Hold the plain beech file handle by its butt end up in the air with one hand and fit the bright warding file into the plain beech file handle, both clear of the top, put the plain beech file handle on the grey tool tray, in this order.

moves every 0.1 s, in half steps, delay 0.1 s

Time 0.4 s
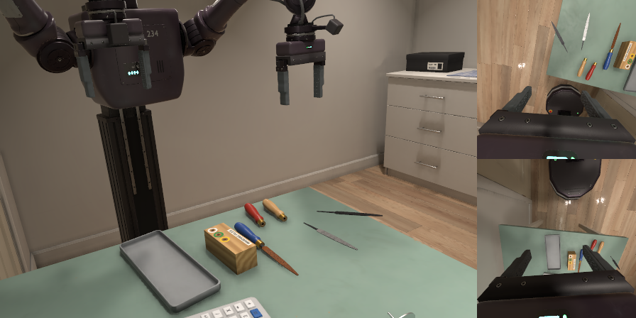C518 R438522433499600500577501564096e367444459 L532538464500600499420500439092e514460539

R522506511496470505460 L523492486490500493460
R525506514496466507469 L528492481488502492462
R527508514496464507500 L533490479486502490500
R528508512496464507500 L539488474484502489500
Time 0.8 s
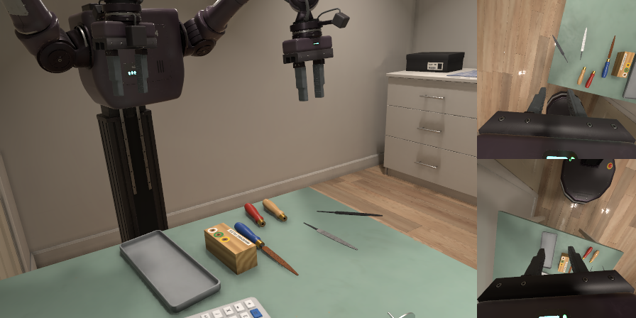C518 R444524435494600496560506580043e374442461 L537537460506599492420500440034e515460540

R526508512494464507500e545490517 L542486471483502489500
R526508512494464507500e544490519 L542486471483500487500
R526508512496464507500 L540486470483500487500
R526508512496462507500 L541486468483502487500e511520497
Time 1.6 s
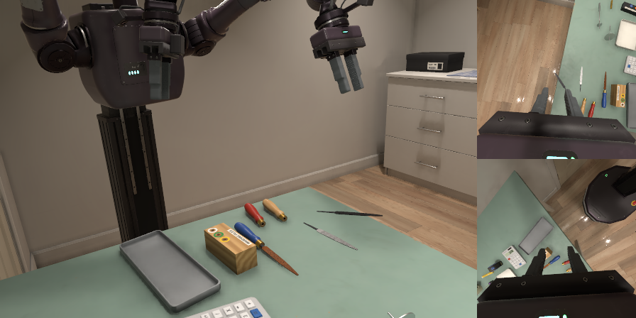C518 R456528439488598484506516598043e391439468 L556532446523592467418499442032e519464542

R526506512494464507500 L538486471483502487500
R526508510496464507500 L532486476486500490500
R526508510496464507500 L527486479488500492500
R526508510496464507500 L520490483490502493500
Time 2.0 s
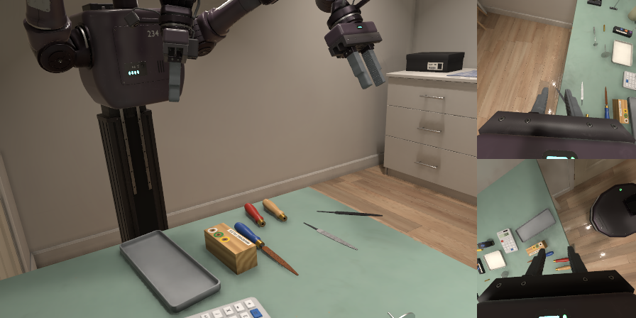C518 R463530441488597478478520596043e397440470 L565529440530585457418500443032e521467542

R526508512496464507500 L514494489493502494500
R528508512496464507500e527510506 L508494494495500496500
R528506510496464505500e527514502 L503496497
R526508510496464507500e527510508
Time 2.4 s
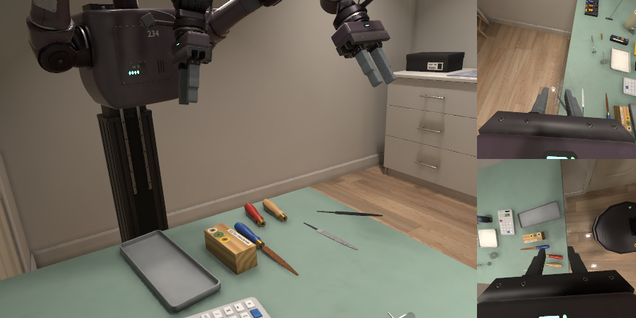C518 R470532444490595471451520585043e403441473 L568528437532582452418500443032e522468542

R526508510496464507500
R528508510496464507500
R528506510494462507500
R528506512494462505500
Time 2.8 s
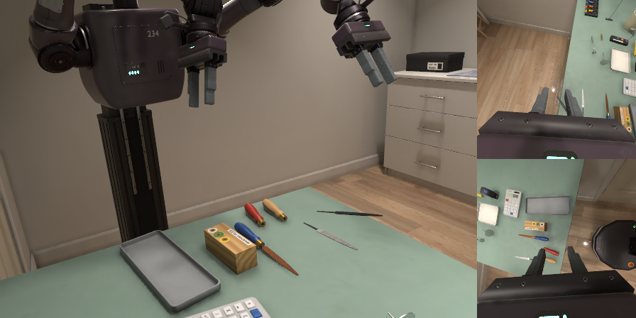C518 R476534446493594466429519567043e408442476 L568528437532582452418500443032e522468542

R526508512496464505500e521512500
R526508510496464507500e523516499
R526508510496464507500
R528508512496464507500e520514502
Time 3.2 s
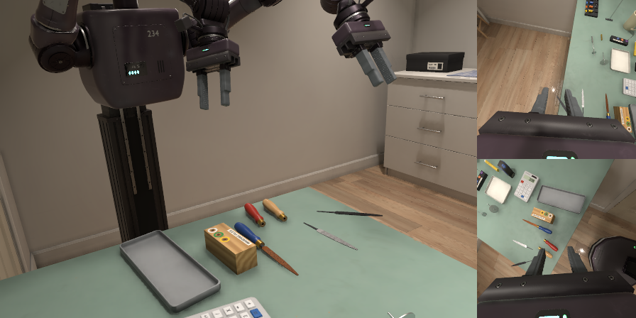C518 R483536448498592461412517544043e412443478 L568528437533582452418500443032e522468542

R528506512496464507500e520518495
R528508512496464507500e520522489
R528508510494464507500e519520493
R528508510494464505500e518516497
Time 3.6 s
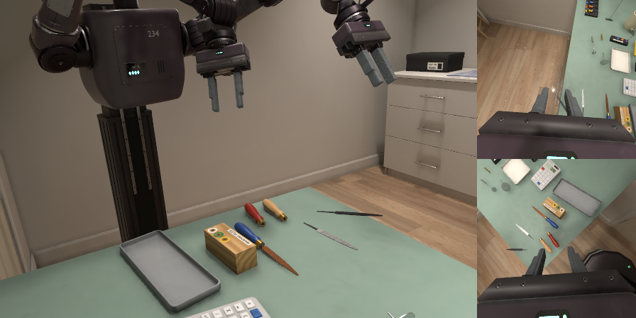C518 R490538451504591459402512517043e416446477 L568528437533582452418500443032e522468542

R528508512496464507500e517518492
R528506512496464507500
R528508512496464507500
R528508512496464507500e516518496
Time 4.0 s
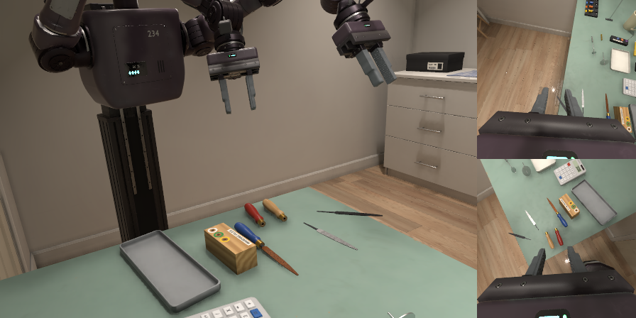C518 R497540453511590458401507489043e419449477 L568528437533582452418500443032e522468542

R528508512496464505500e514520489
R524506509496468505500e511514497
R518504509497476503500e512510501
R510502507499484502500e509512496
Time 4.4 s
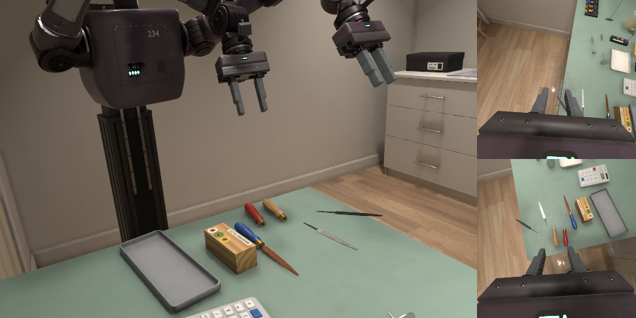C518 R503541455517589459407501464043e421451477 L568528437532582452418500443032e522468542

R503500505499492502500e506510493
hold
R498498499
hold
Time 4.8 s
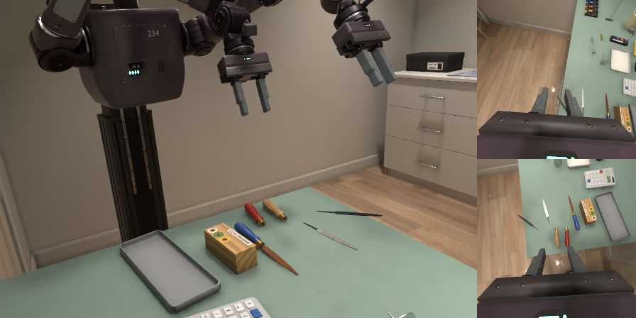C518 R504542456518590459409500459043e422452476 L568528437533582452418500443032e522468542

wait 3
R496498501 L496496501
R494498500 L493496502
R494498500
L495496503
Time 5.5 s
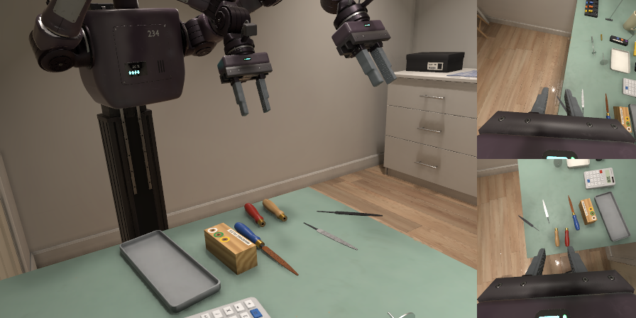C518 R504542456518589459409500460043e422452476 L568528437532582452418500443032e522468542

R496498501
hold
hold
R498504501e502510499 L496504501e498510493
R498514501e502520499 L496516501e498520493
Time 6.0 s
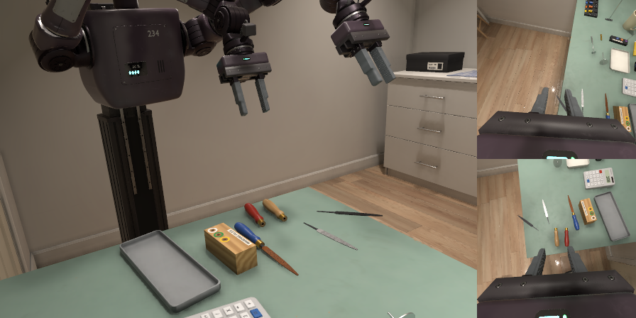C518 R504542456518589459409500460043e422452476 L568527437532582452418500443032e522468543

R496528501e502532501 L498528501e498534493
R496540499e502542499 L498538501e498542493
R498548499e505548497 L498548501e500548494
R498544501e505546497 L498544501e500546494
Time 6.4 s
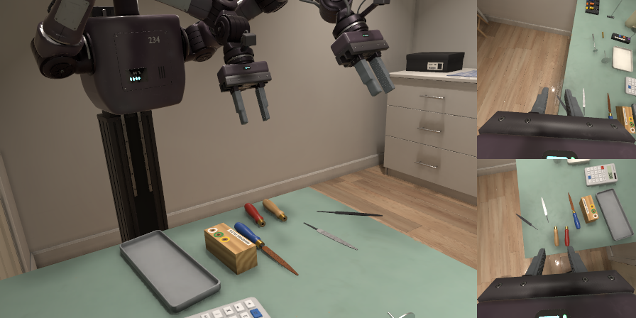C518 R504548456518589459409500460043e422458476 L568534437532582452418500443032e522473543

R498538501e502544499 L496538501e500544494
R498536501e502542499 L496534501e498542493
R496534501e502542499 L496534501e498542493
R496534501e502540501 L496532501e498540493
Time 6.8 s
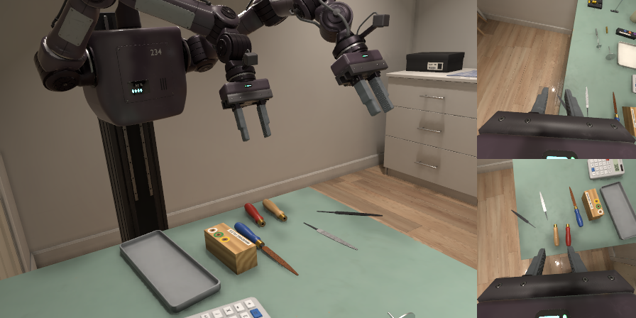C518 R504558456518589459409500460043e422467475 L568543437533582452418500443032e522482543

R498536501e502542501 L496534501e498542493
R498538501e502544499 L498536501e498544493
R498538501e502544499 L498538501e498544493
R498536499e502542501 L498536501e498542493
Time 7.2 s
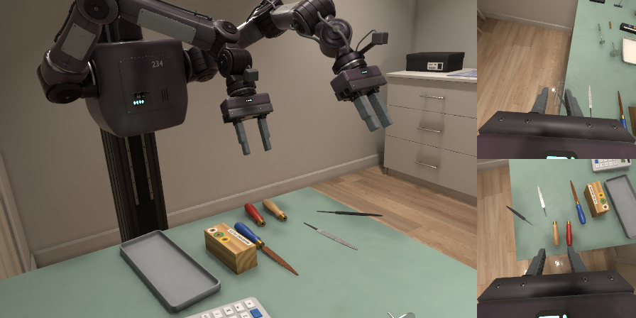C518 R504566456518589459409500460043e422475475 L568552437533582452418500443032e522491543

R498534499e502540501 L496534501e498542493
R496534501e502540499 L496532501e498540493
R496534501e502540499 L498534501e498540493
R498534501e502540499 L498534501e498540493
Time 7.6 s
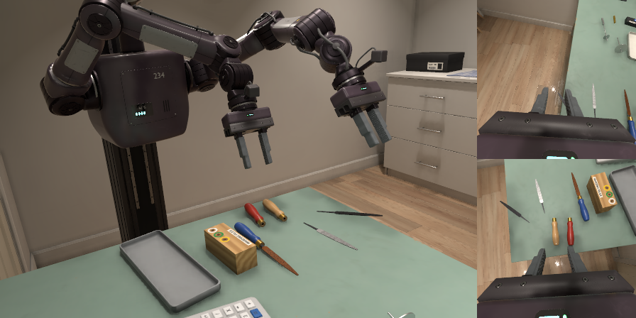C518 R504574456518589459409500460043e422483475 L568560437533582452418500443032e522499543

R498528501e502538501 L498528501e495538494
R498518501e499532504 L498518501e493532494
hold
hold
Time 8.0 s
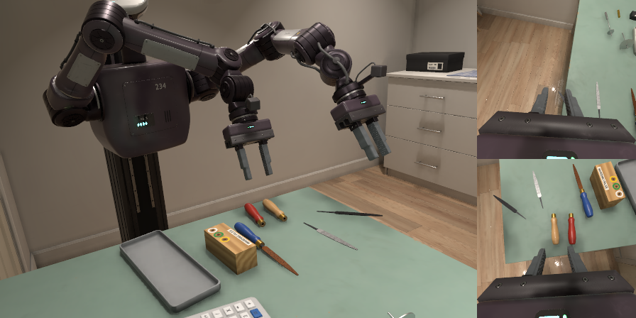C518 R504581456518590459409500459043e422491476 L568567437532582452418500443032e522506543

hold
hold
hold
R499510496
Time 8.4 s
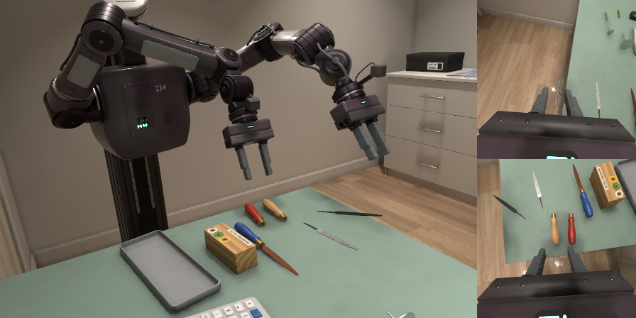C518 R504580456518589459409500460043e422491476 L568566437533582452418500443032e522507543

R503520490
R509536482e517536478
R513548477501498498500e521548471
R511550476e519548472
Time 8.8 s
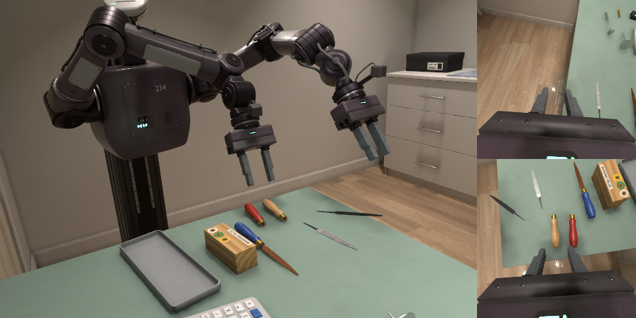C518 R505585454518589459409500460043e424495474 L568566437533582452418500443032e522507542

R506542481e517546476
R504530487e513534485
R503520490e510524493
hold
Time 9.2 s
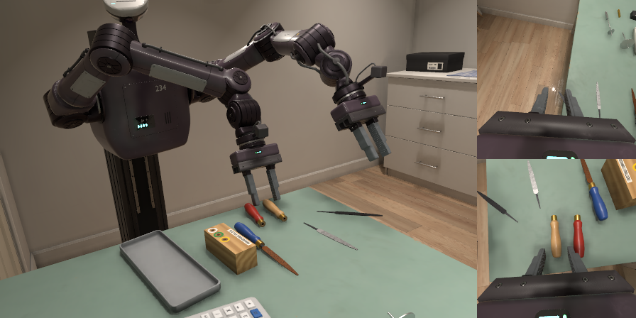C518 R508595449518590459409500459043e426503469 L568567437532582452418500443032e522507543

R498502499
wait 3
R498498501500500500460
R498498501500500500460
R498498501498500499460
hold
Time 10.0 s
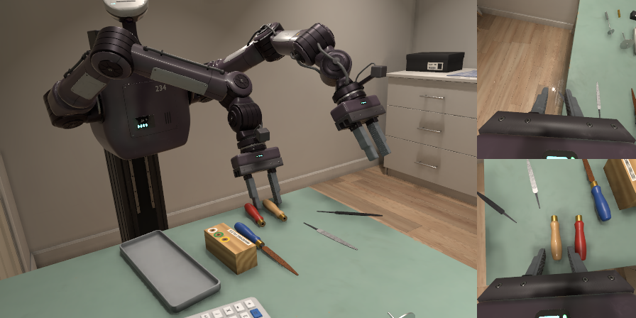C518 R508596449519589459409500459043e427504468 L568566437533582452418500443032e522507543

R496498499500500500500
R496498499500500500469
hold
hold
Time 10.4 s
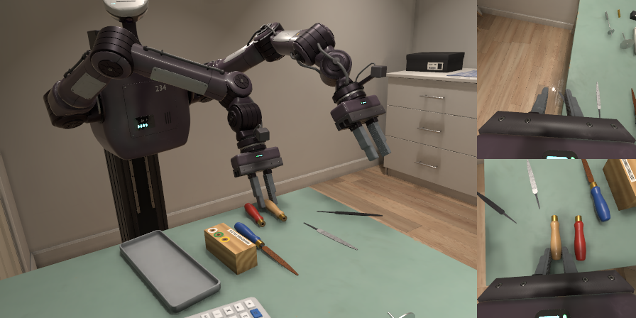C518 R508596449519589459409500459021e427504469 L568566437533582452418500443032e522507543

R497492503
R497482503
R494464505
R494446507
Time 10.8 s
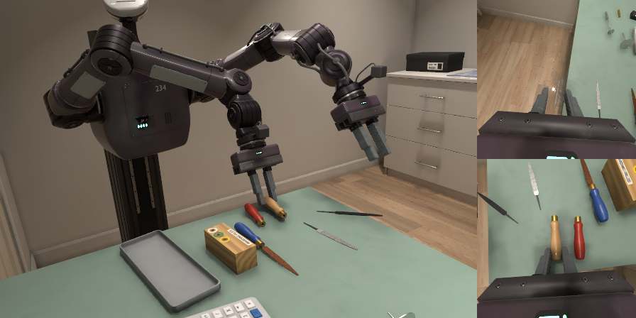C518 R508593449519589459409500459021e427503469 L568567437532582452418500443032e522507543

R490432505502500494500
R485426502500498485500
R479432492498496479500
R477448487498496472500
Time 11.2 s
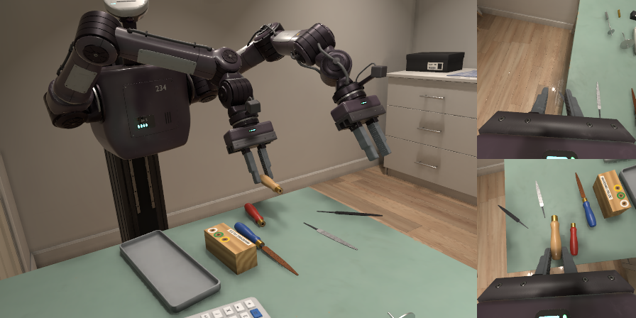C518 R506579450526587459410507458021e420496467 L568567437532582452418500443032e522507543

R477460485499494466500e420482454
R477464485500494465500e417490455 L498498501
R475466486499494466500e419498457 L492498498
R477466487498494466500e420506462 L484502491
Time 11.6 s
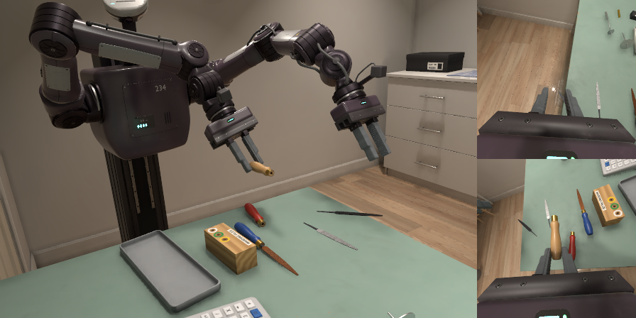C518 R501570446548578459416528454021e402491458 L568566437533582452418500443032e522507543

R475464484498494466500e419512464 L469508478
R475464484499494466500e416518465 L451512463499500498500
R475464484500494465500e418524468 L436514450
R473464484498494464500 L425520445
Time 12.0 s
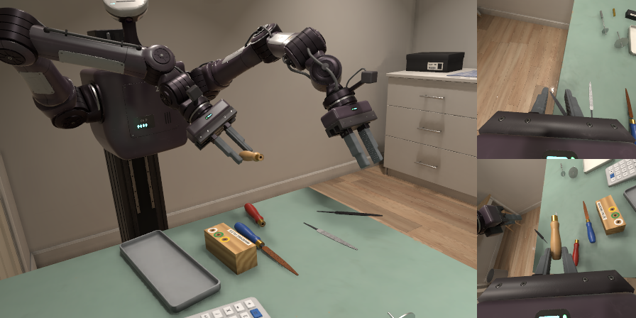C518 R496562443568562461428548450021e383493451 L560569431533581452418500443032e520507539

R473462486498494466500 L421522441
R475462486499494466500 L422522440
R477464487499494468500 L430528446
R478468489498496472500 L445540459
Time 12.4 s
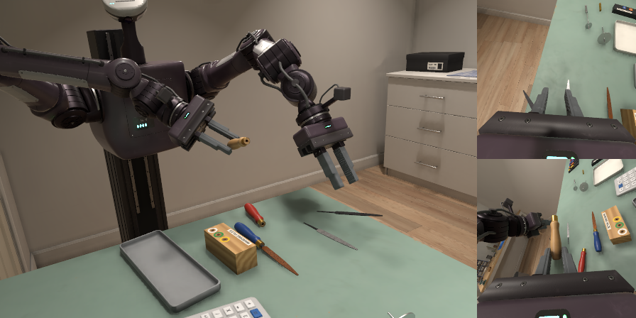C518 R491554439583542464445564447021e365500445 L543574417533581452418500443032e511511527

R483474493499496477500 L466542475
R490482497498498485500 L486534492
R494488498498500491500 L496522501e491510487
L501508504
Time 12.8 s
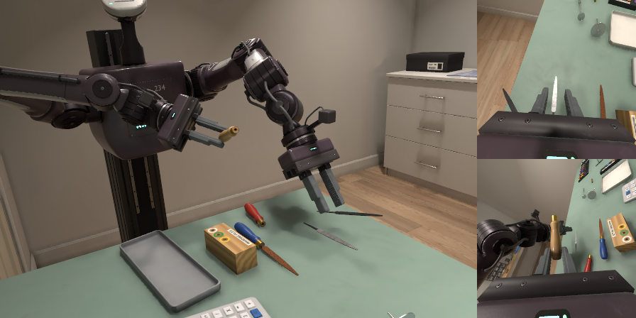C518 R487550437589529465456571445021e353508444 L537582412533581452418500443032e507516520

hold
hold
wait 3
R501498504
R505498506500498500500 L503498505
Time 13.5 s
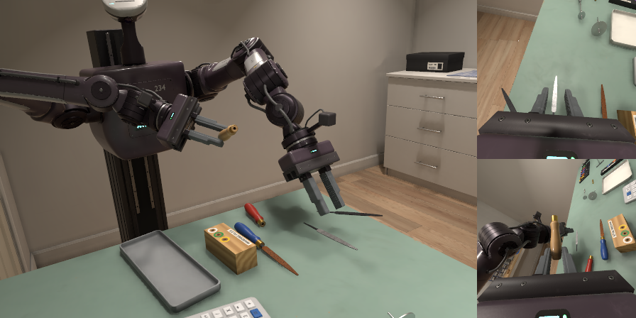C518 R487549437590528465457571445021e352509444 L537583412533581452418500443032e506516520

R505500506
L503500505
R501498504
hold
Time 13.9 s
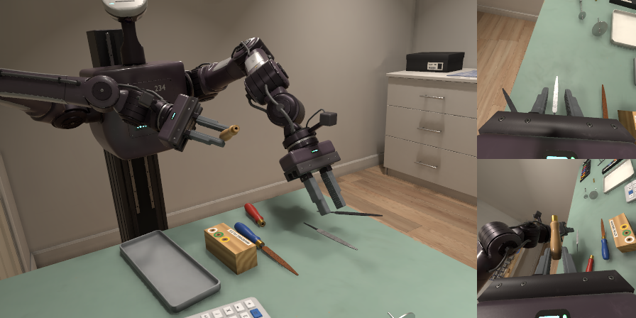C518 R488549437590528466457571445021e353509444 L537583412533581452418500443032e506516520

hold
L502504501
L506512495
L510528486
L516544480
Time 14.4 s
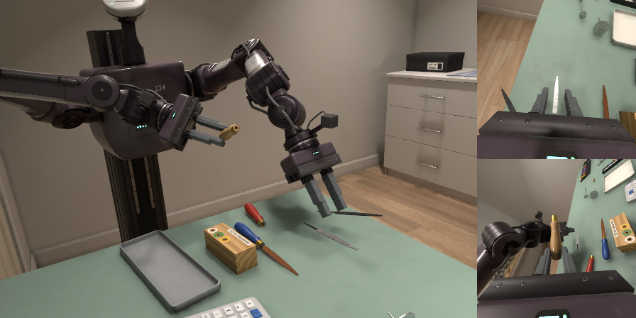C518 R488549438590528466457571445021e353509444 L538584412533581452418500443032e506517519

L517546478
L516538480
L512528487
L506518493
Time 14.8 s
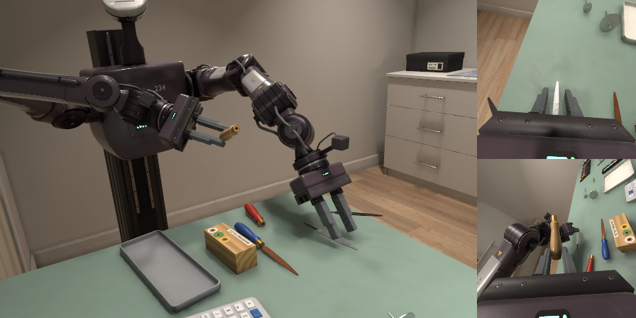C518 R488549437590528466457571445021e353509444 L542594406533581452418500443032e500528513

L502508499e470536483
hold
hold
hold
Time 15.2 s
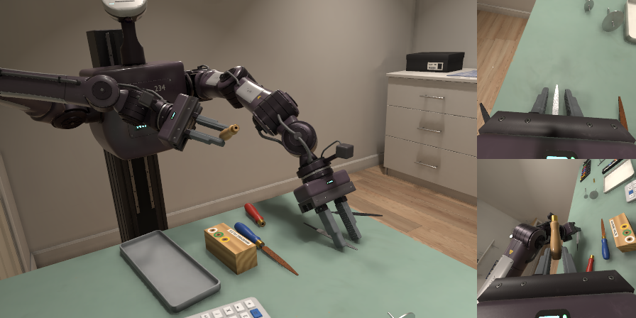C518 R488549438590528466457571445021e353509444 L543596404533581452418500443032e495534509

L500502508
hold
hold
L500504508
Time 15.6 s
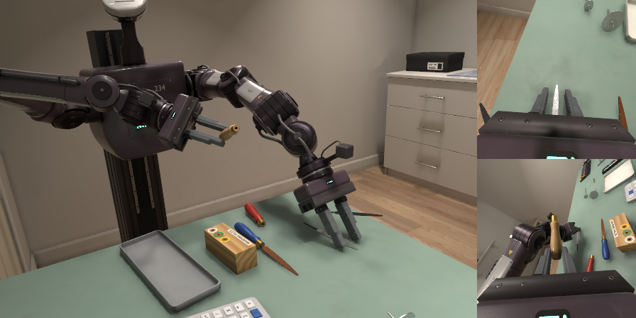C518 R488549438590528466457571445021e353509444 L543596404533581452418500443032e495533510

L500508508
hold
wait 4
L500508508502500501468
hold
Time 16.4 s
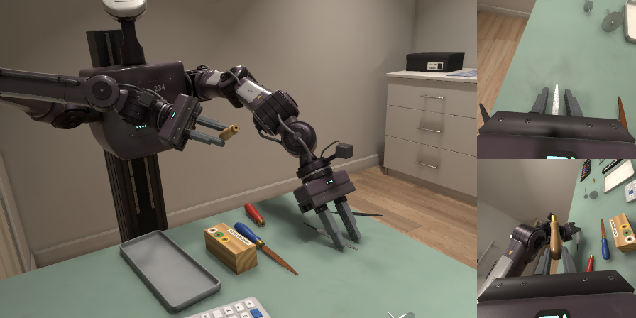C518 R488549438590528466457571445021e353509443 L543596404533581451418500443032e495533510

hold
hold
hold
hold
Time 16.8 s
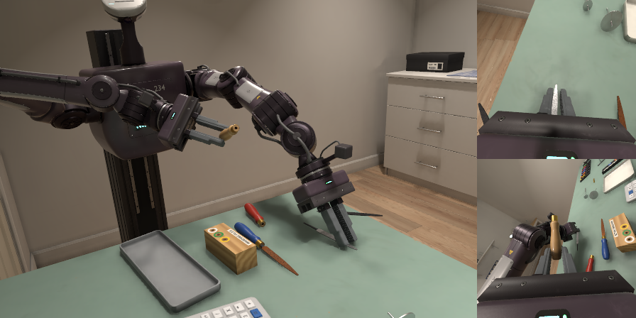C518 R488549438590528466457571445021e353509443 L542596404533581452417500444009e495534509

L498508508
hold
L497502510
L494490513
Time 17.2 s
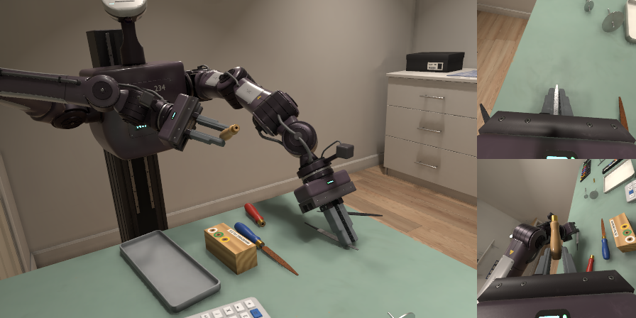C518 R488549438590528466457571445021e353509443 L543596404533581452418500443008e494534509

L494468515500500500500
L490442514
L478426510493502502500
L471422500489506503500
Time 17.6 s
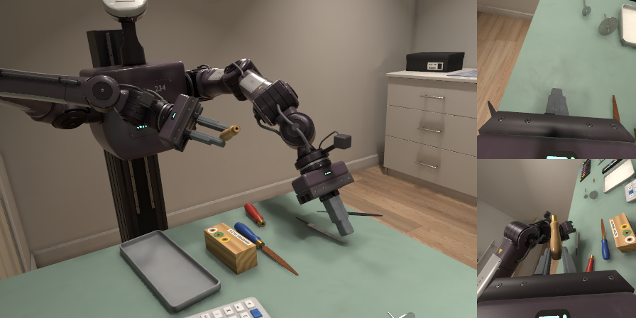C518 R488549437590528466457571445021e353509444 L542590406533581452418500443000e499528512

L482450499
L491486502498502499500
hold
L501498502
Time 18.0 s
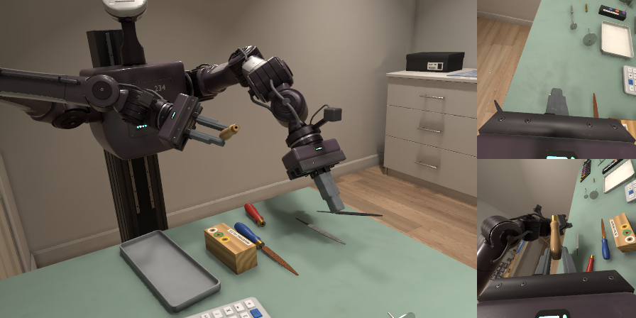C518 R488549438590528466457571445021e353509444 L537580405531579447416497446000e503521516

hold
hold
L496504513502500501530
L493510523506500502500
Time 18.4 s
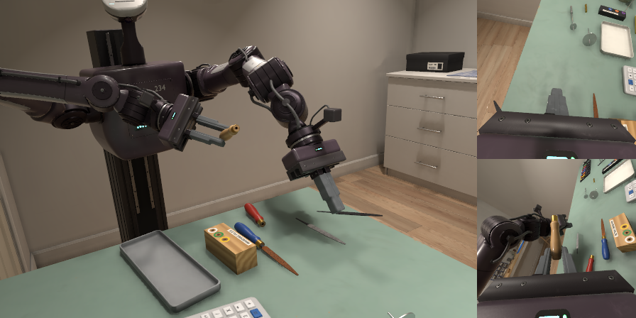C518 R488549438590528466457571445021e353509444 L537580405531579447416497446000e503521516

L490518535509500505500
L488526542511498505500
L488530547513498506500
L487532544513500506500
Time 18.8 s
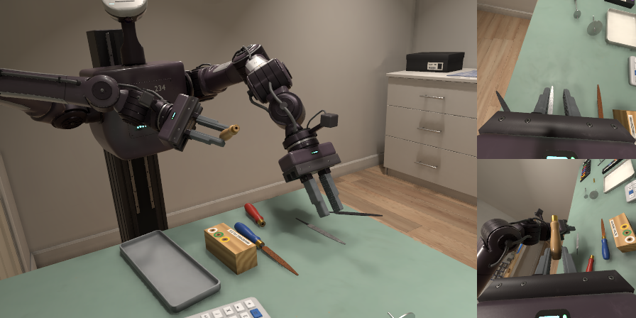C518 R488549438590528466457571445021e353509444 L535584411530583452416498445030e507520519

L495536526510500503500
L503538505
L509534492
L509528490
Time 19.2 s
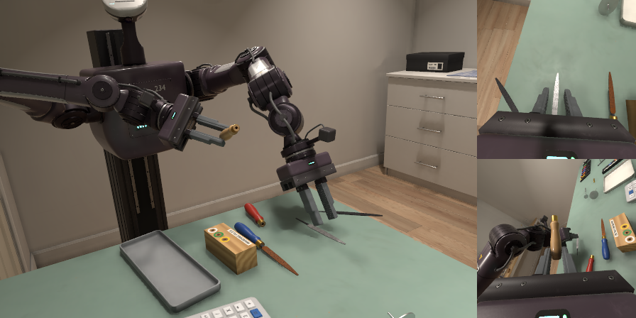C518 R488549438590528466457571445021e353509444 L534592416528586458416500445030e508522519

L506520493
L503512497
hold
L501504504
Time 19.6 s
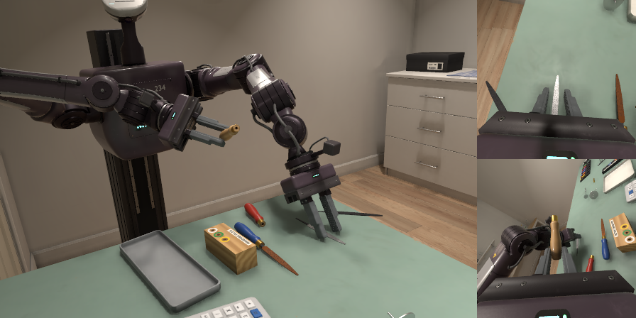C518 R488549438590528466457571445021e353509444 L536597414528586458416500445030e505526516

hold
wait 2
L501504504502500501470
hold
hold
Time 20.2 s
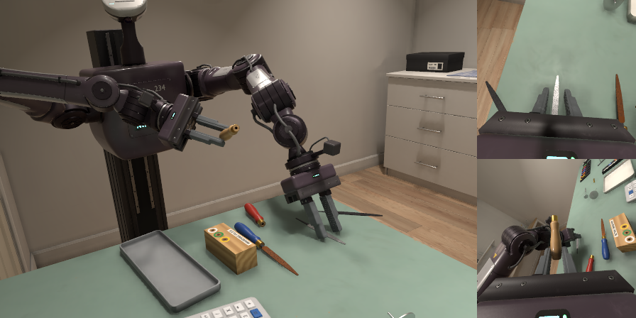C518 R488549438590528466457571445021e353509443 L536597414528586458416500445030e505526516

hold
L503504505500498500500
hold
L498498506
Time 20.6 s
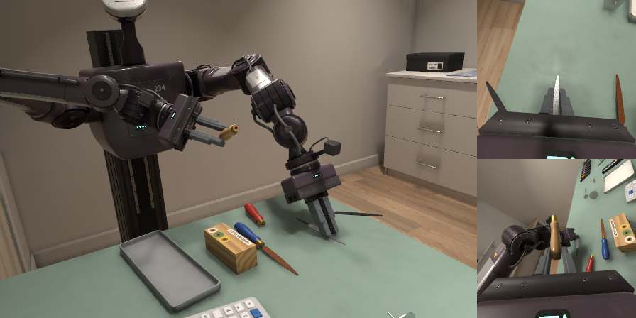C518 R488549438590528466457571445021e353509443 L536597413528586458417500445010e505527516

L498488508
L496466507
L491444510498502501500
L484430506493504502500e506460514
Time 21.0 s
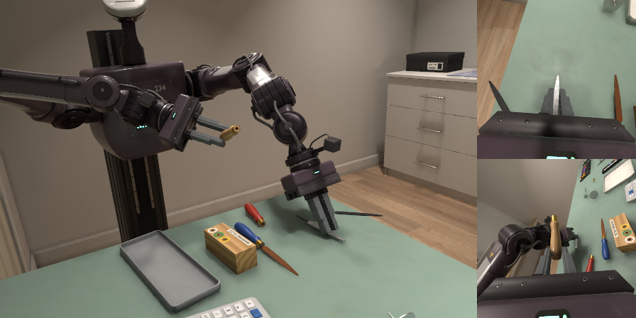C518 R488549437590528466457571445021e353509443 L536594414528587458417500445010e506525517

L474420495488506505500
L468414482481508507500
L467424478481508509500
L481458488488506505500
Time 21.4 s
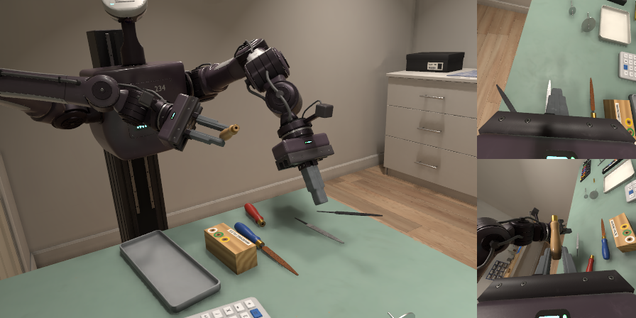C518 R488549438590528466457571445021e353509444 L530577412523583450415493449000e509516522

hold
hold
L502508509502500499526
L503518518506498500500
